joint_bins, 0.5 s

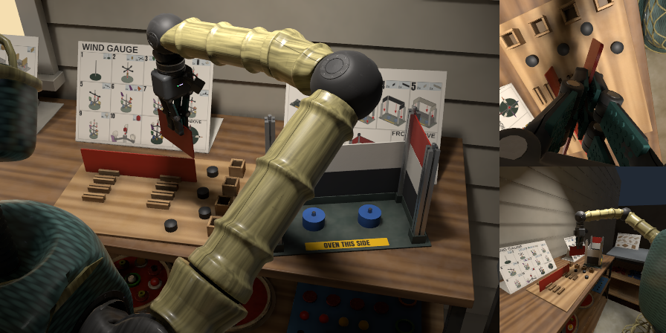R joints 123 18 74 100 120 81 7, 655 103 262, 0 1 -100, -93 38 0, 2. Torso joints 516. Base. Camera -322 -611 1040, 70 38 -61, 45 -89 -3

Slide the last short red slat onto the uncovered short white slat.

149 163 118 139 138 141 160 0 128 128 128 128
